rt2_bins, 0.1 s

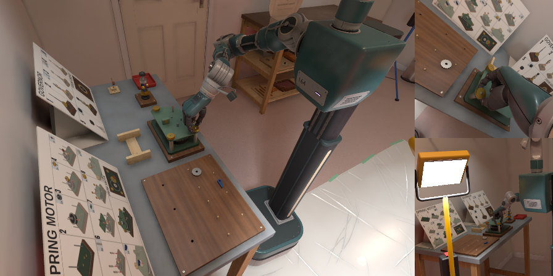R 431 -139 93, 0 0 -100, 99 17 -1, 6, tips 4 32 124, 24 61 126, 7 45 70, -10 43 61, -22 41 55. Base. Camera 658 470 671, -30 -65 -70, -93 36 7

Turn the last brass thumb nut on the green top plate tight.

0 128 128 128 128 128 128 230 124 121 129 130 135 130 128 128 128 128 128 128 128 128 128 128 128 128
